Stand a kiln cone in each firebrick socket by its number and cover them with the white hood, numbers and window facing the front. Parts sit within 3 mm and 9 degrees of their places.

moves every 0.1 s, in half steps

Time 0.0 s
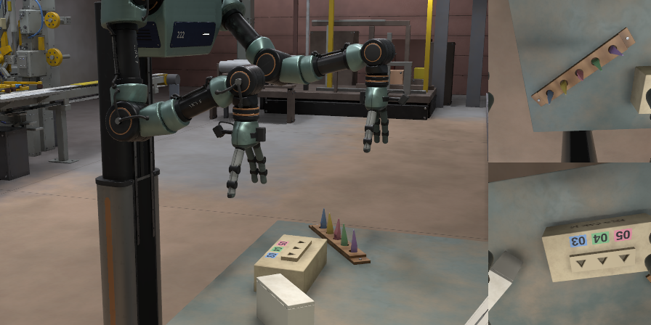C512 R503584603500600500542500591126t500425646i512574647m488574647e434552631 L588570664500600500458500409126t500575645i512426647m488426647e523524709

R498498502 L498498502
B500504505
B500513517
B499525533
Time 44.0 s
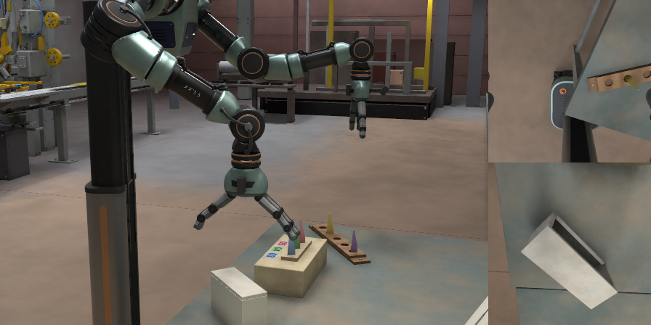C512 R503603563499600501595501469126t500398626i512603629m488600630e438498565 L587570719500600500497500400126t500575645i512426647m488426647e509524735

R482532445498582500500
R481530447498578500500
R481528449498574500500
R484524455500566500500
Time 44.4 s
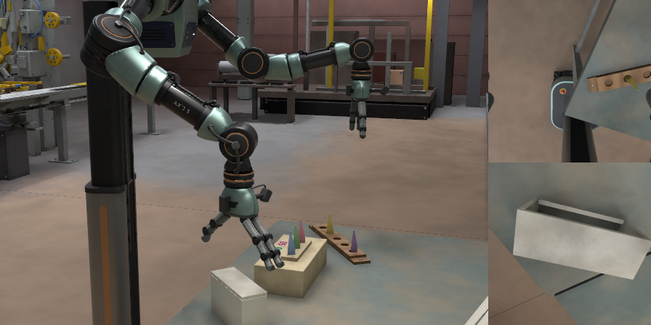C512 R499610552499600500564501423126t500398626i512603629m488600630e436505568 L587570719500600500497500400126t500575645i512426647m488426647e509524735

R487520466500552500500
R489512476498536500500
R494504489498518500500
hold
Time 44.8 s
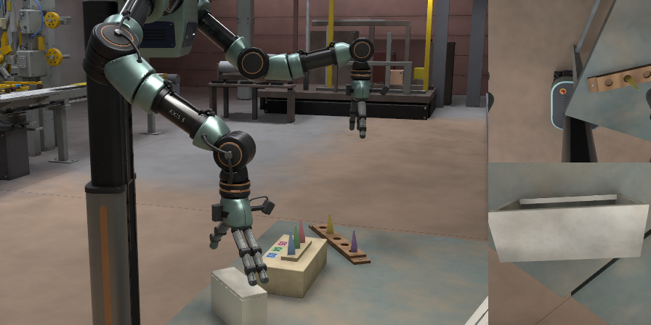C512 R498613547499600501545501411126t500398626i512603629m488600630e436509570 L587570719500600500497500400126t500575645i512426647m488426647e509524735

R498498502
hold
R498498502t500504504i500495503m500495503
R498510502498500498500t500512510i500486508m500487508
R498524502t500512510m500488508
R497532504t500507505i500490506m500495503
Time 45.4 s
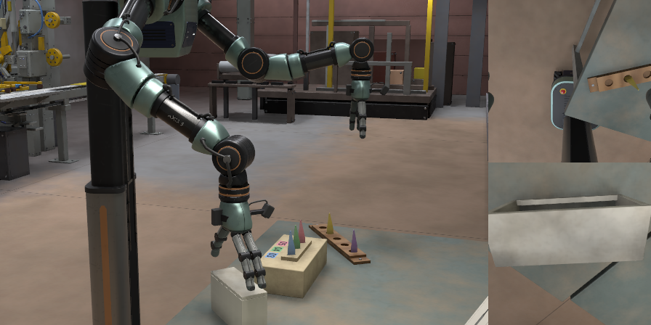C512 R498615547500600500545500411126t500407634i512592635m488591636e436512571 L587570719500600500497500400126t500575645i512426647m488426647e509524735

R497534504t500506504i500496502m500495503
R497530504t500505503i500496503m500494504
R497526504498498500500t500503503i500496503
R498514502t500503502m500495503
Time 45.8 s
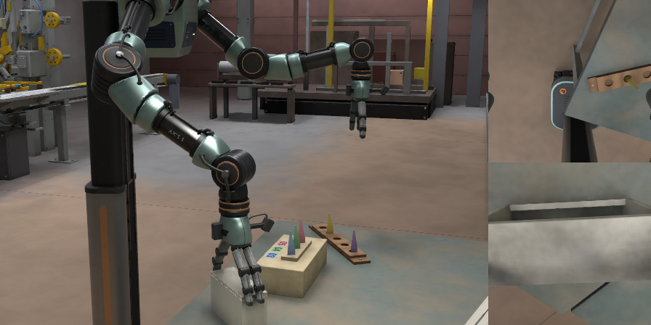C512 R498622547500600500546500411126t500413638i512586639m488585640e437520576 L587570719500600500497500400126t500575645i512426647m488426647e509524735

Rt500503502i500496503m500495503
R498496502t500505503i500495503m500495503
Rt500499499i500495503m500499501
Rt500499499i500499500
Rt500507504i500494503m500493503
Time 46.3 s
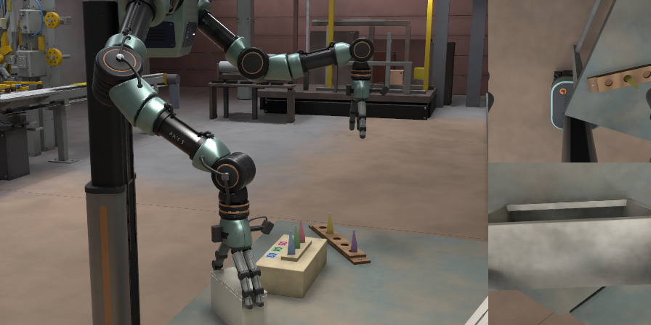C512 R498623547500600499546499411126t500414638i512583641m488583641e437521577 L587570719500600500497500400126t500575645i512426647m488426647e509524735

R497494504t500517508i500486506m500486506
R497480504t500524509i500480507m500480507
R497464504
R505448511500488498500t500523509i500481507m500481507
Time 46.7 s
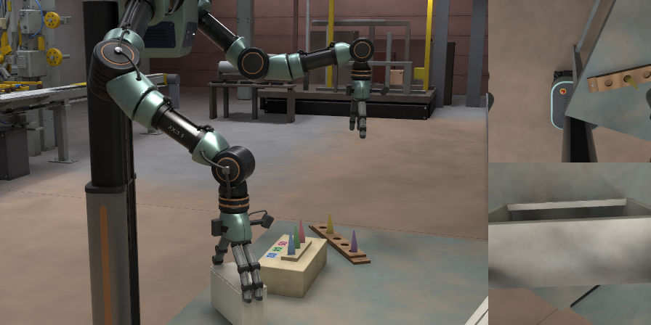C512 R498619547500600499546499411126t500417640i512579643m488579643e436517574 L587570719500600500497500400126t500575645i512426647m488426647e509524735

R512438526500472500500
R525430548500450500500
R533426565500432500500
R538426572500422500500
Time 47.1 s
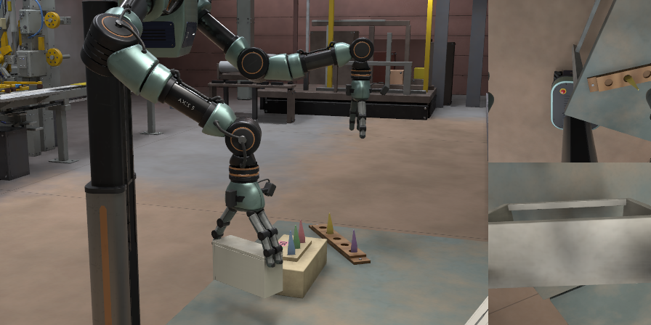C512 R504605558501600499577499436126t500417640i512580643m488580643e437505567 L587570719500600500497500400126t500575645i512426647m488426647e509524735

R538428572500422500500
R539432568500422500500
R535438568502420502500
R533448565502422502500
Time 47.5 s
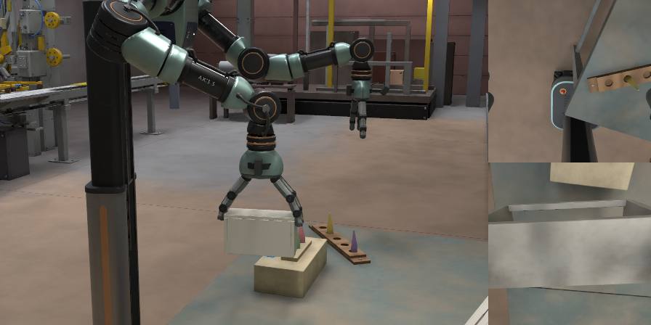C512 R512593572500600500599500490126t500417640i512580643m488580643e441498564 L587570719500600500497500400126t500575645i512426647m488426647e509524735

R536452570500422500500
R536460570500424500500
R540466574500422500500
R542474577500420500500
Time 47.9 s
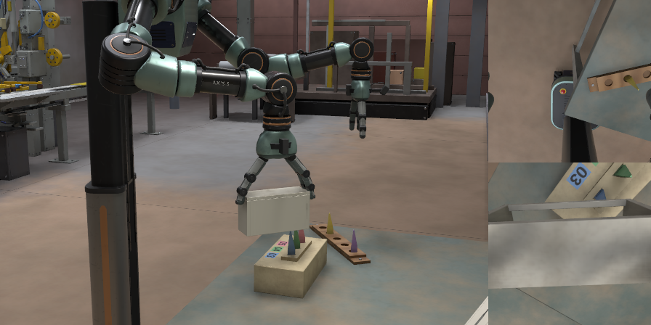C512 R521586586500600500589500545126t500417640i512580643m488580643e442514571 L587570719500600500497500400126t500575645i512426647m488426647e509524735

R542480577500420500500
R540484574500422500500
R538488572500424498500
R530492557498434498500
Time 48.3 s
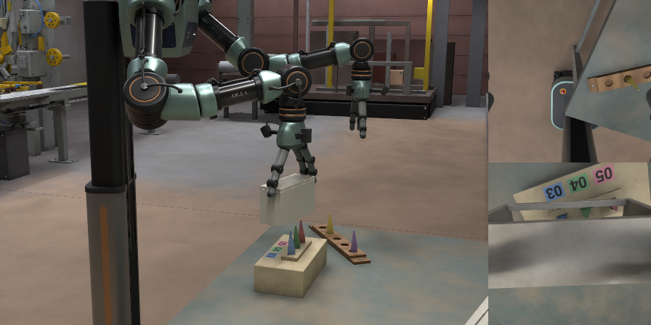C512 R530584601500600500551499586126t500417640i512580643m488580643e450534589 L587570719500600500497500400126t500575645i512426647m488426647e509524735

R520500543498446500500
R510512526500468500500
R504522517
R501518508t500522508i500481507
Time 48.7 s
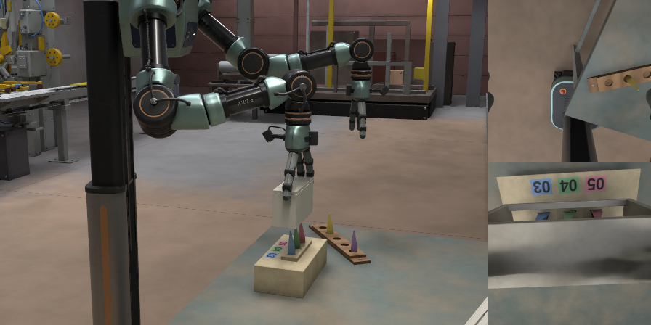C512 R533587606500600500534500594126t500417640i512580643m488580643e454542599 L587570719500600500497500400126t500575645i512426647m488426647e509524735

hold
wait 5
R497494504
hold
hold
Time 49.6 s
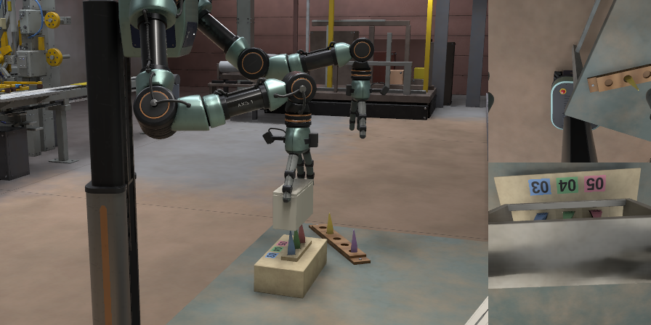C512 R533588606500600500534500594126t500417640i512580643m488580643e454542600 L587570719500600500497500400126t500575645i512426647m488426647e509524735

hold
R508506499502498502500
R517518494503498507500
R520534491507500509500
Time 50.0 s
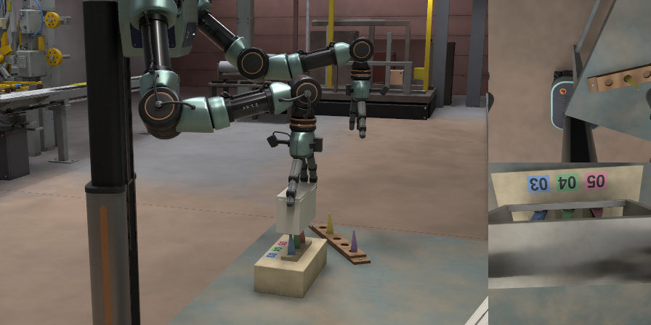C512 R535591605497600502533499594126t500417640i512580643m488580643e457543602 L587570719500600500497500400126t500575645i512426647m488426647e509524735

R516544490508500511500
R509548491508500511500
R505542493507500509500
R503532496
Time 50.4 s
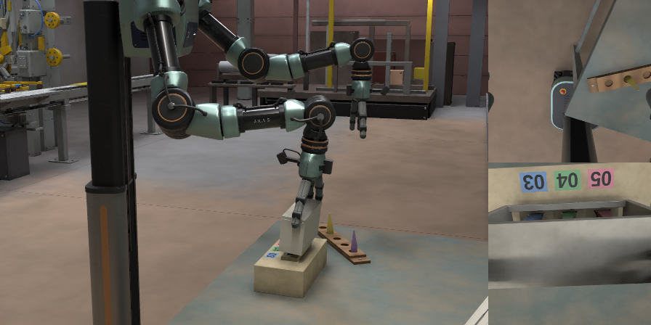C512 R538602603489599508534496594126t500417640i512580643m488580643e463544605 L587570719500600500497500400126t500575645i512426647m488426647e509524735

R498518502500500502500
R495508505
R493504509
R493500509
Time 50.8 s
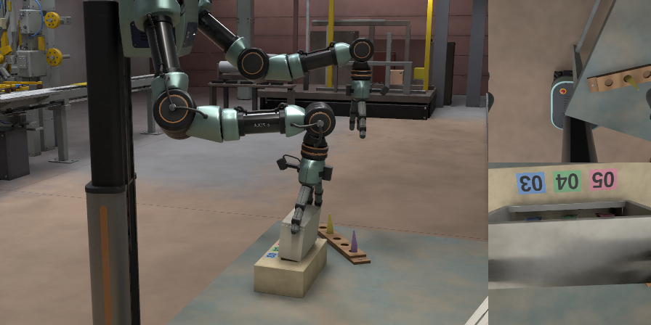C512 R537604604489599508534496594126t500416640i512580643m488580643e464544606 L587570719500600500497500400126t500575645i512426647m488426647e509524735

R491496509500500498500
R488496510495500491500
R486498510490500486500
R488502510490500486500t500521508m500480507
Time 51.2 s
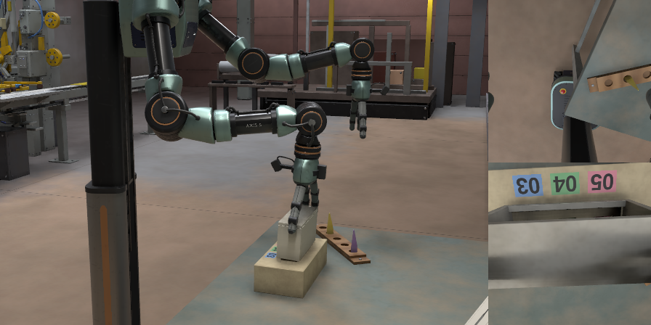C512 R535605605495600504533498594126t500416640i512580643m488579643e459545607 L587570719500600500497500400126t500575645i512426647m488426647e509524735

R491504507492500489500
R495504503495500493500
R500504500
hold
